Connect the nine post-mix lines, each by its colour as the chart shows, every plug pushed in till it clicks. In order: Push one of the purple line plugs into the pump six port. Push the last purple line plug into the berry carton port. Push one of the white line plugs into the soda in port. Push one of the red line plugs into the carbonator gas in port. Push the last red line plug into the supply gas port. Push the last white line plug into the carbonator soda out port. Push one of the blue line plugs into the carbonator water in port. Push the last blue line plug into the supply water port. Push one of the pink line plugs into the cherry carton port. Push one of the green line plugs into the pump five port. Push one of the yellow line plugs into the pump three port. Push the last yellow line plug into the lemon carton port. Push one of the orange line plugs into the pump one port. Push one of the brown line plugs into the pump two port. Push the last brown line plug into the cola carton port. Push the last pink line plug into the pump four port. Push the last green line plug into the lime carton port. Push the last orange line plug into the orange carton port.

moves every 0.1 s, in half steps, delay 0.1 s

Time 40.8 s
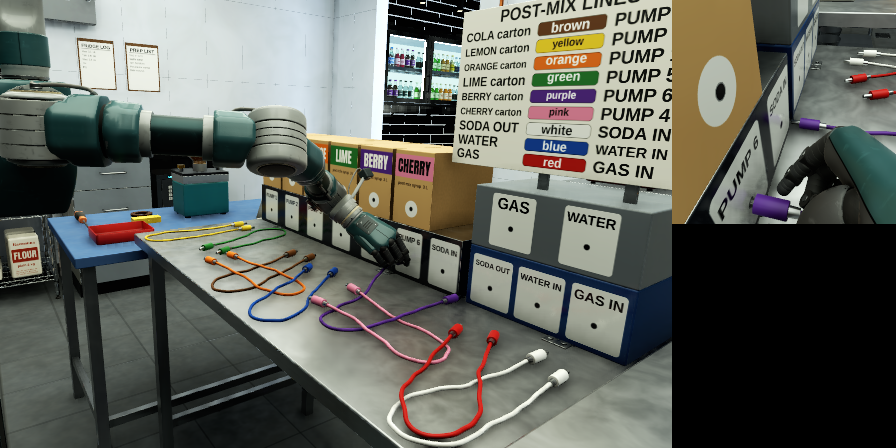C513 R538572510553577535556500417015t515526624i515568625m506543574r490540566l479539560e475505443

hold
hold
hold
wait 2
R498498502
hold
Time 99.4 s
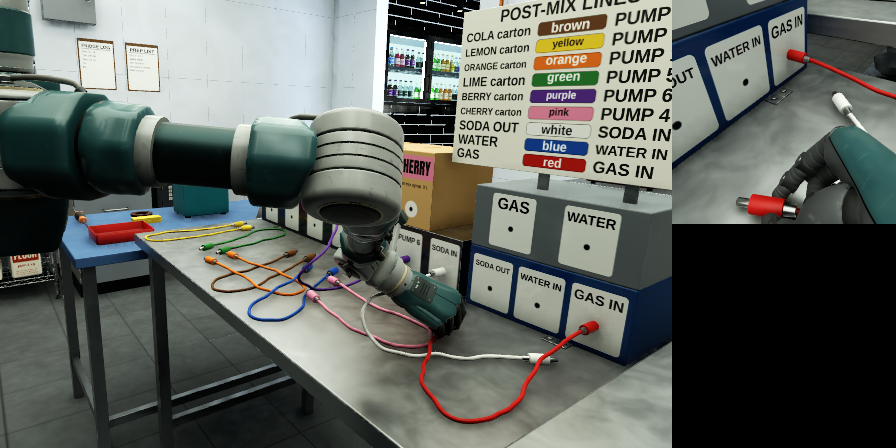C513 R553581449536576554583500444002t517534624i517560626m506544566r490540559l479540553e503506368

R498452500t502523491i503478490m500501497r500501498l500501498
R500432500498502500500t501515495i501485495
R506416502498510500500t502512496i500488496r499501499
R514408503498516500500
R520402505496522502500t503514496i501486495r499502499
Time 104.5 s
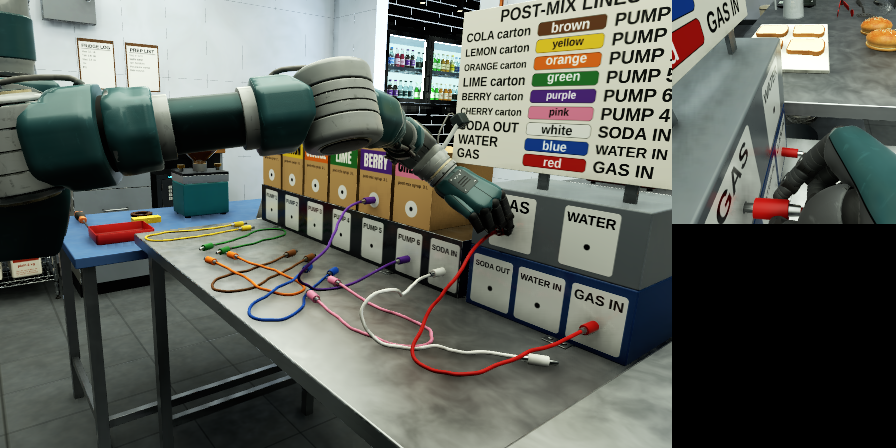C513 R575540458556577529546500411001t510536624i516560625m507544563r490543556l478541551e498491395

R501500516500506500500
R501498516500506500500
R503500518502506498500t510537480i509455473
R503500520502504498500
Rt512534481i510453471
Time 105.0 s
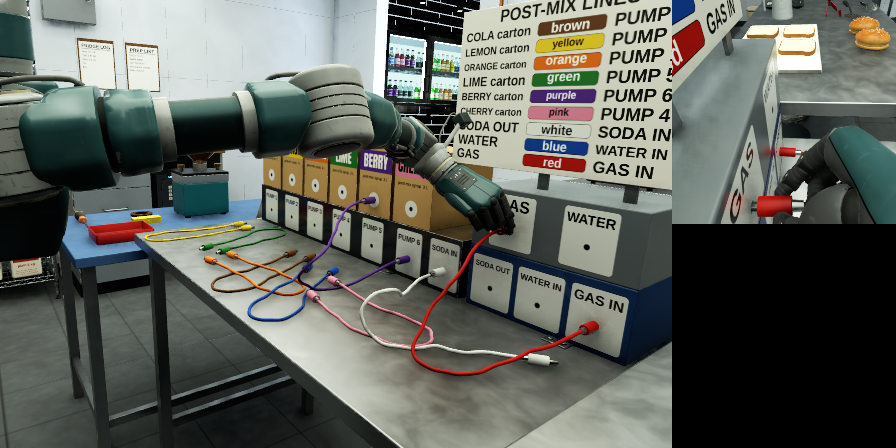C513 R576539460558577525540500408000t508540622i515564626m507545563r490543556l478541551e496493402

R501500512500500500500
Rt514531483
hold
hold
hold
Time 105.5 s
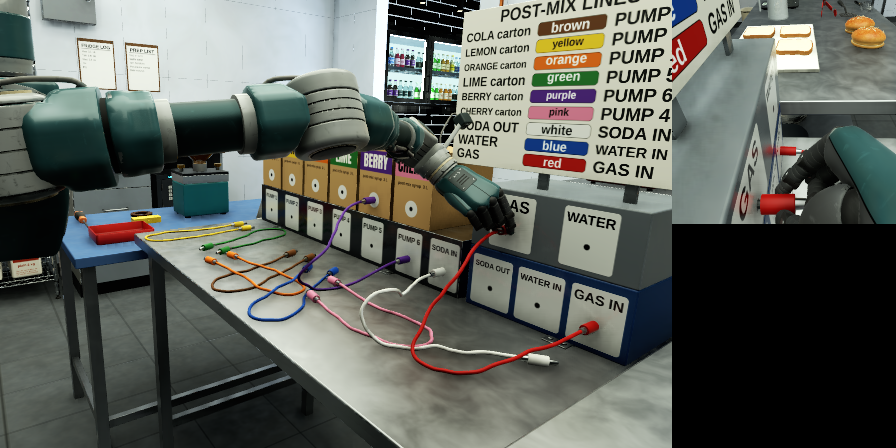C513 R577539461559577524538500407000t507542621i515565626m507545563r490543556l478541551e495494404

R499500512
hold
R501500514
R505500514
R505500516t515531483
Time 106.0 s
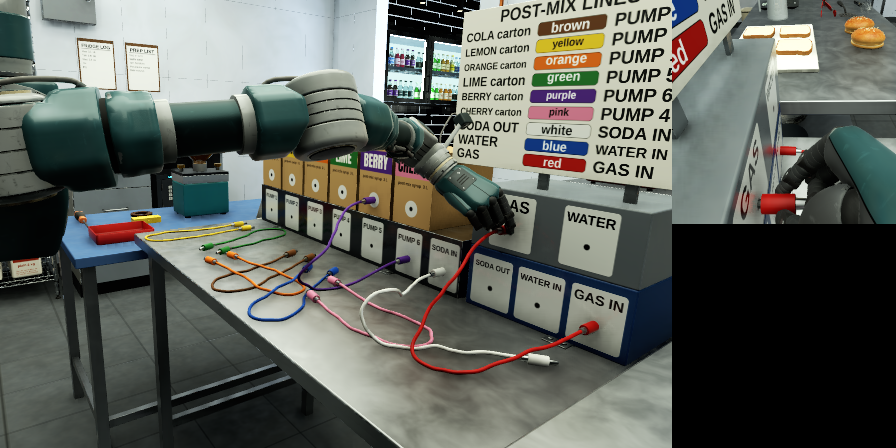C513 R577539461559577524538500407000t507542621i515565626m507545563r490543556l478541551e495494405

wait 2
R501498510
hold
Rt512524489i507461481
R496498506t504508497i502485496
R492498505t500499500i500501500
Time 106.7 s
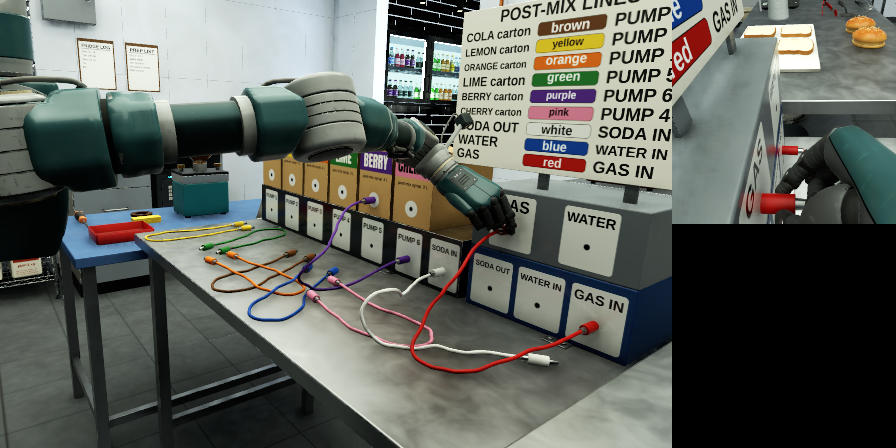C513 R577540462559577524538500407000t508542622i515565626m507545563r490543556l478541551e494495406

R492498505t500499500i500502500
R490496503t500498500i500502500
R479484491t500497500i500500499
R464472476500500500500t501492501i500501499m500499502r500499501l500499501
R451466457500508500500t504489502m500499505r500499502l500499504
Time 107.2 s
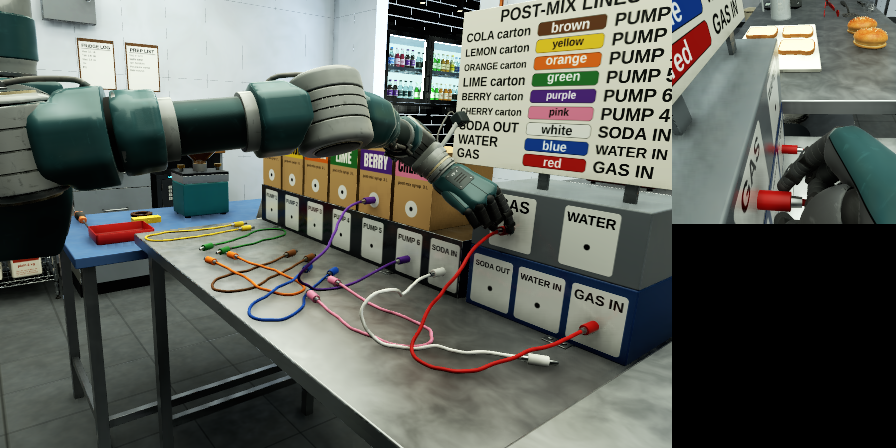C513 R575538462559577525539500408004t508539622i515571626m507545563r490543556l478541551e496492403

R446472442500514500500t505490502i500501499m500498507r500498506l500499503
R445484430500522500500t505493502i500498500m500499507r500499504l501499506
R444494422500526500500t504502501i500496500m500500507r500499508l501499506
R442500420498528500500i500496500
R444498422498526500500t501505500i500495500e507478453
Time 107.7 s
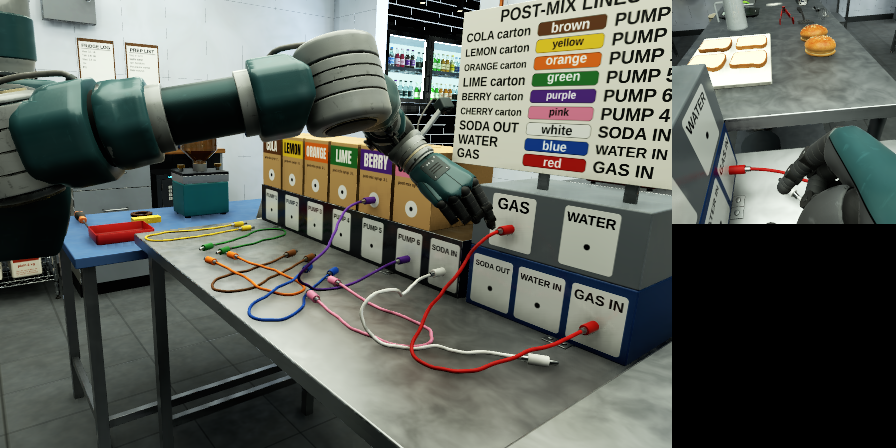C513 R561533444562577516524501403012t514529624i515569626m507543573r490540564l478539559e499485387

R451498427498522500500t500504500i500495500e499462460
R457500435500518500500t500504500i500495500e494454468
R468502448498514500500t500504500i500495500
R483498461498512502500t500504500i500495500
R493500478i500495500
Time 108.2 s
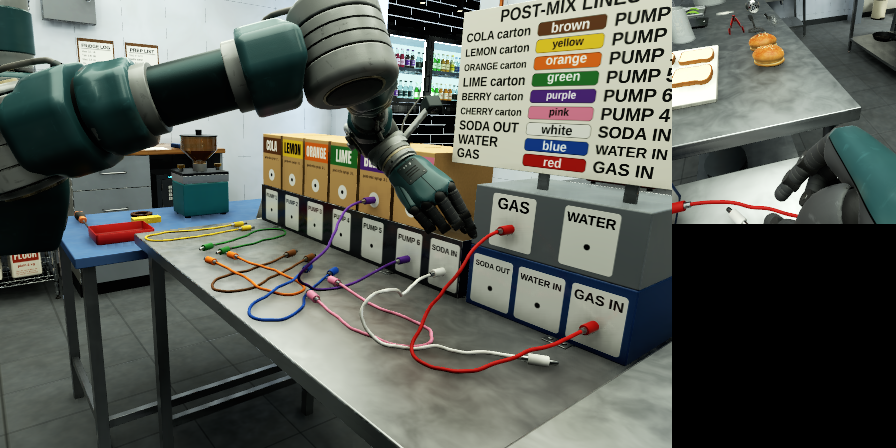C513 R551533428564576505508500400002t515536624i515562626m507544574r490540566l479539560e499477376

R495500492500502500500t501500500i500498500
Rt501509497i502490497m500500499r500500499l500500499
Rt500501500i500497500m499500500r501500500
Rt500507498i501492498m500500499r500500499 B501500500
Rt501513495i502486494m500500497r500500497l501500497 B507501500
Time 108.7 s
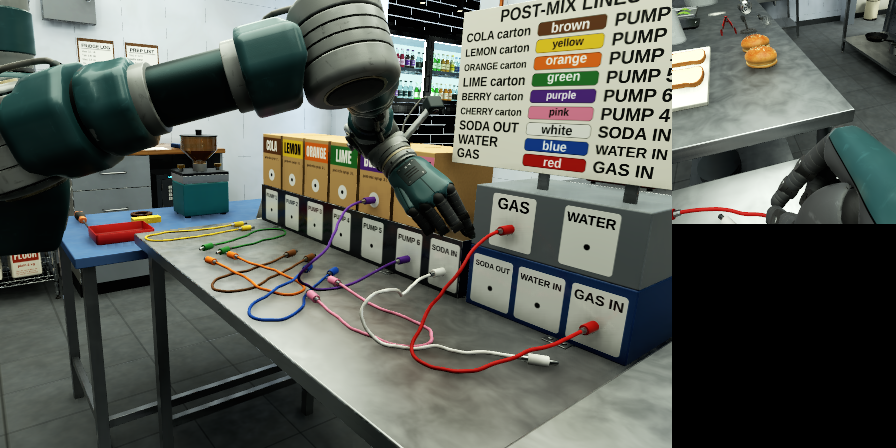C513 R550534426564577504506500400000t515541624i516555625m506544574r490540566l478539559e499477374

Rt500497501i500502501m500499500r499500500l501500500 B518502501
Rm500500501r500500501 B528503502
Rl500500502 B530503502
Ri500501500m500500501 B523503501
hold
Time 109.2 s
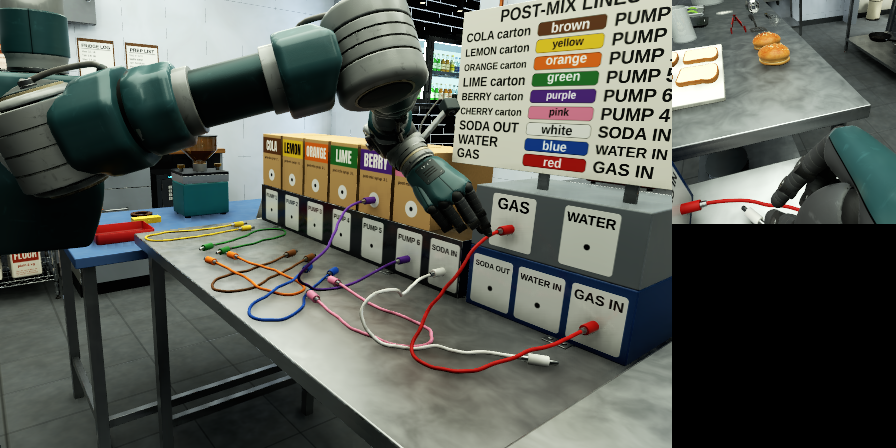C513 R558534432564577504507500400000t515538624i516556626m506544574r490540566l479539559e507477381

hold
hold
hold
hold
hold
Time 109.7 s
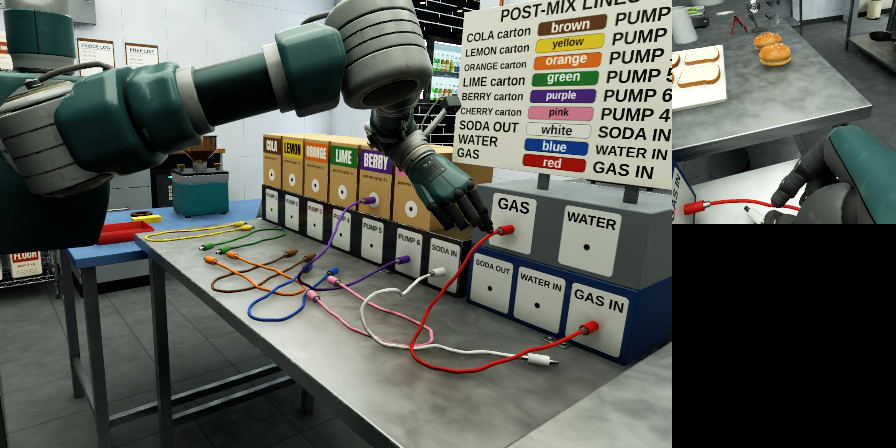C513 R559533433564577504507500400000t515538625i516556625m506543574r490540566l479539560e509477382

hold
hold
R498502498
R507520491500506500500
R519542483500514500500
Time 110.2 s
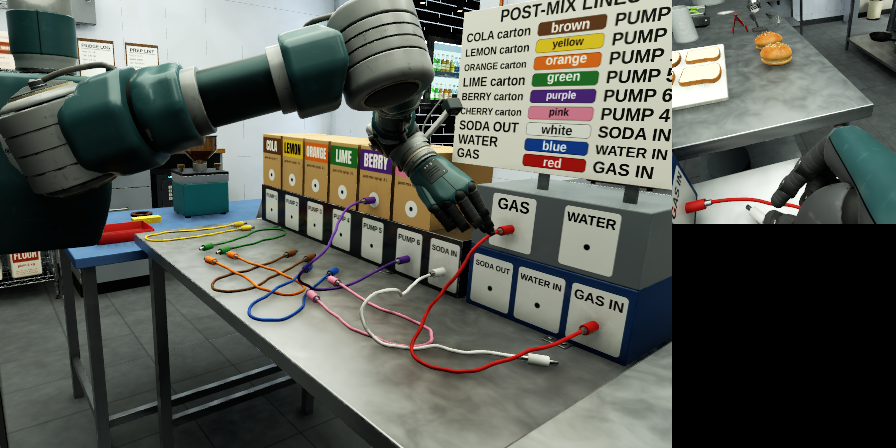C513 R560534433564577504506500400000t515538625i516556625m506543574r490540566l479539560e509477382

R528562474500522500500
R534574468500526500500
R534582466500528498500
R534586466500526498500
R524584472500522498500
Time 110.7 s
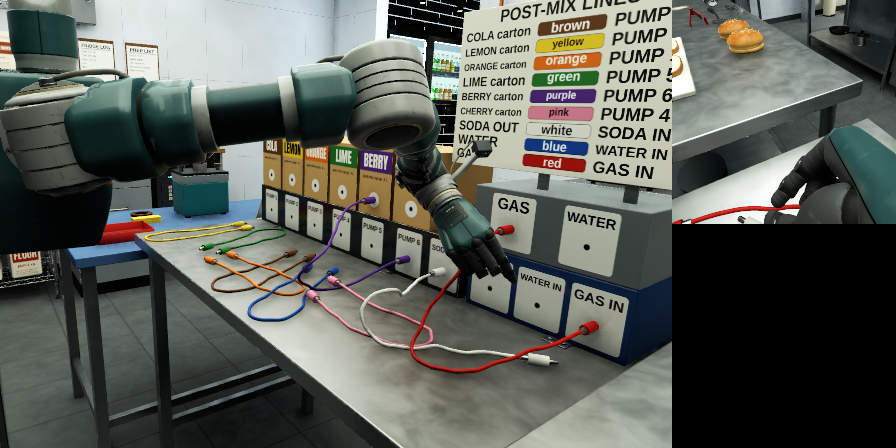C513 R569553425563577490485500401000t515538625i516556625m506543574r490540566l479539560e511488386

R515578481500516500500
R507562489500512500500
R502546494500508500500
R498524498
hold
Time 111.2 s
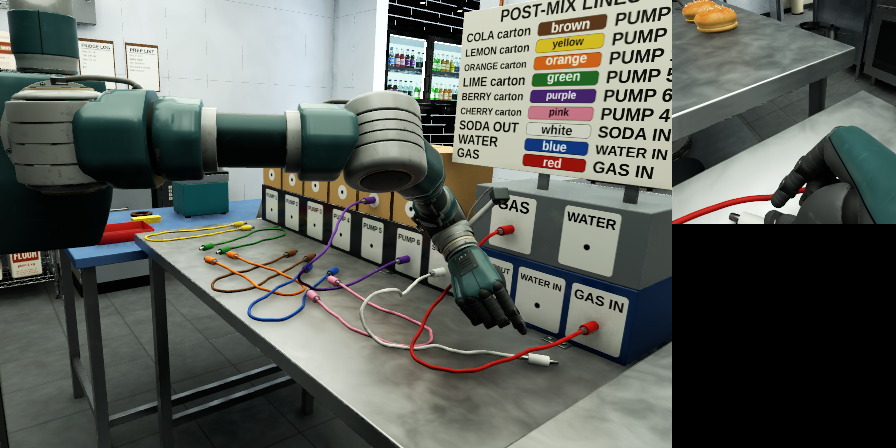C513 R573570421562577482473500404000t515538625i516556625m506543574r490540566l479539560e512501391

R498498500
hold
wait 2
R510512499500502500500
R524526496500504498500
R526532494500504500500
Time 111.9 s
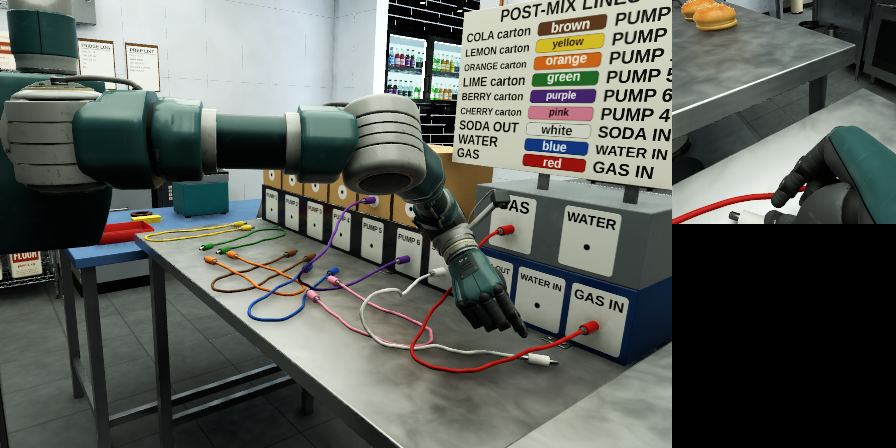C513 R574571420562577482472500404000t515538625i516556625m506543574r490540566l479539560e511502392

R518524493t500497500i499503500
R506512496t500492500i499508500
R498502496500500498500t500489500i499511500
hold
R498498500i499507500
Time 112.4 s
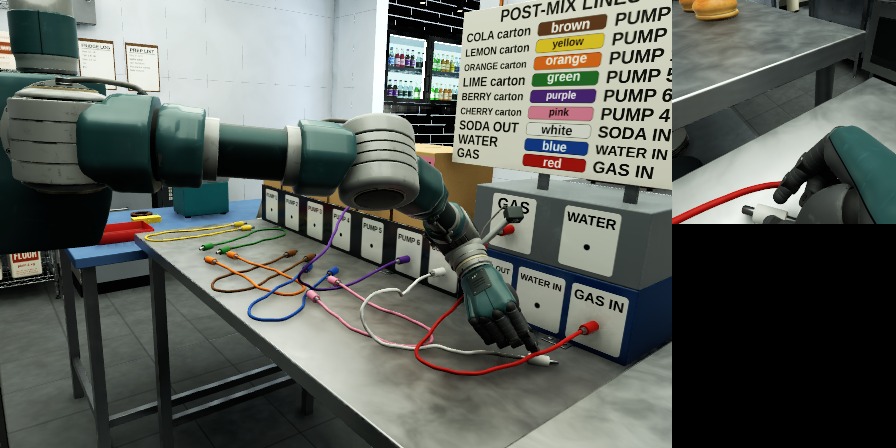C513 R578576419561577481471500404006t515531625i516561625m506543574r490540566l479539560e511507395

hold
Ri499503500
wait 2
Ri500502500
R498500500500502500500
R496502500
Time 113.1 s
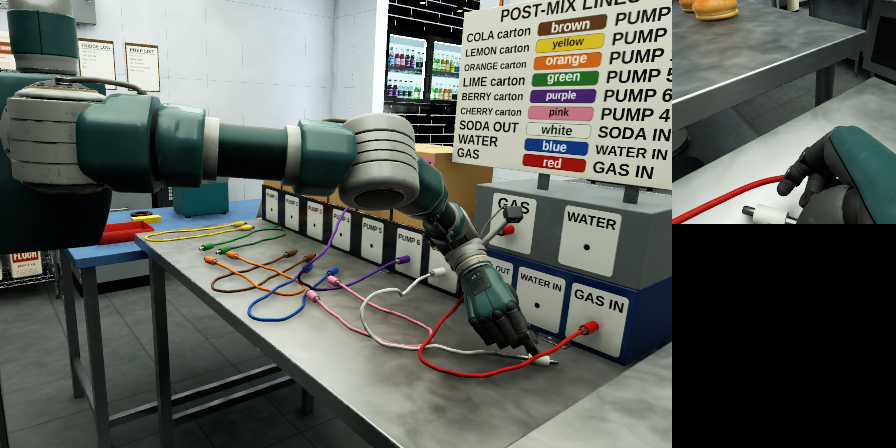C513 R578576419562576481471500404014t515526625i515568625m506543574r490540566l479539560e511507395

R496504500
R496508500i499500501
R498514500
R498516500
R498516500i500499500
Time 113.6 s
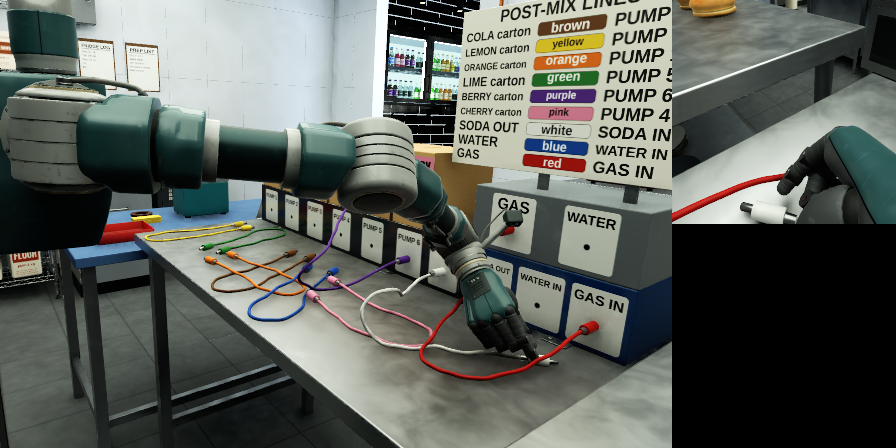C513 R578578419561577481470500405015t515526625i515569626m506543574r490540566l479539560e510508396

R496516500
R496512500
R496506500
R498506500i500499499
R498506500t499503500i500495500
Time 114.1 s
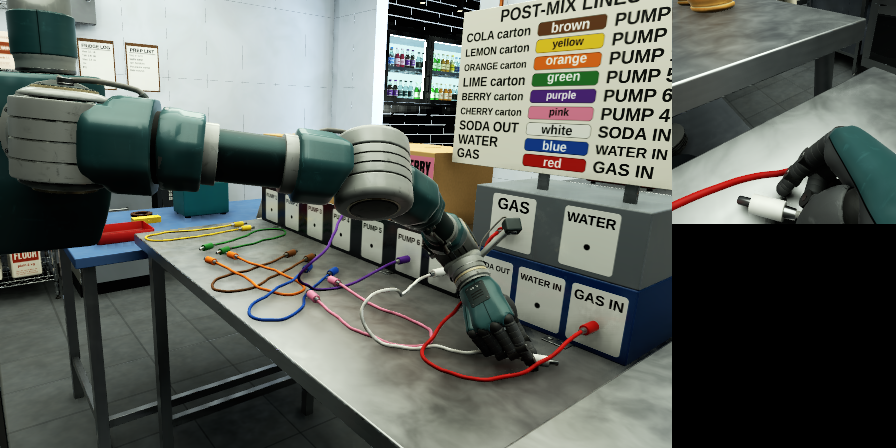C513 R578581419562576481470500405015t516526625i515568626m506543574r490540566l479539560e510511397

Rt499505500i500493500
Ri500495500
Rt499505499i501492499
Rt499505499i501492499
hold
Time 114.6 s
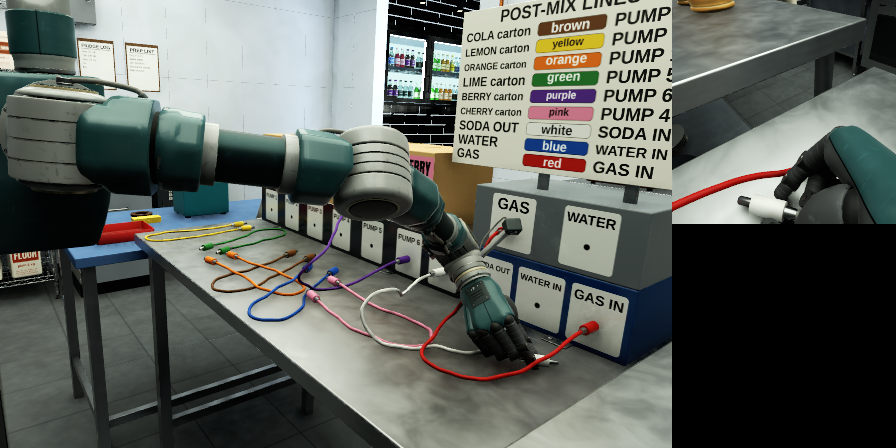C513 R578581419562576481470500405006t517531624i516562626m506543574r490540566l479539560e510511397

Ri500496499
Rt500514496i502486495m500500498r500500498l500500498
Rt501523492i504477490m500500497r500500497
Rt501526490i504475489l501500497
Rm500500497r500500497
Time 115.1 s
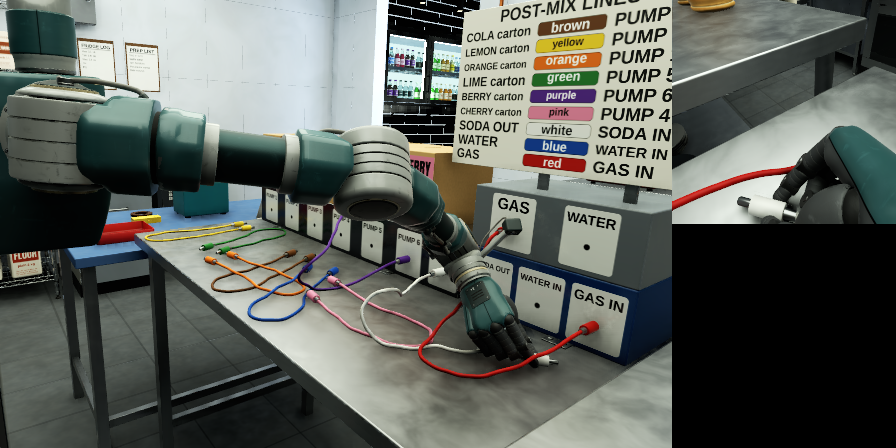C513 R578581419562576481470500405003t517532624i516558625m506543572r490540564l478539558e510511397

Rm500500497r500500497l501501498
Rm500500497l501501498
Ri504475489m500500497r500500497l500500498
Rm500500497l500500498
R496502500
